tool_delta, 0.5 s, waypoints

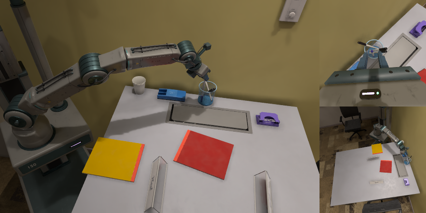R 201 685 898, 45 81 37, 63 0 -77, 30. Camera 861, 0 70 71, 100 0 0

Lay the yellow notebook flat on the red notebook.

R427509431495487518511
